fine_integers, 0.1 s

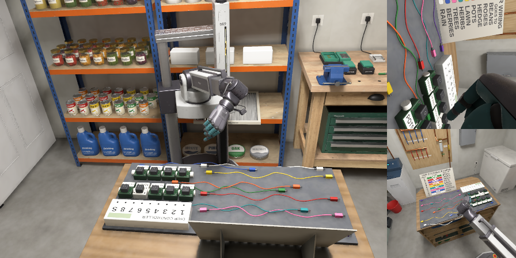R 655 -13 177, -14 -69 -71, 98 -18 -1, 11, tips 15 27 122, 15 69 123, 6 36 87, -9 32 78, -19 32 70. Base. Camera 1762 -113 925, -84 4 -54, 9 99 -7
65495,-1331,17663,19435,16285,-8079,1100,1502,2659,12203,1547,6904,12296,601,3614,8687,-874,3161,7805,-1855,3187,7044,0,0,0

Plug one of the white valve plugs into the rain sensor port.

66153,379,13214,19057,15809,-8626,1143,1512,2625,12211,1541,6945,12299,599,3629,8727,-880,3154,7764,-1767,3221,7074,-12,-15,0
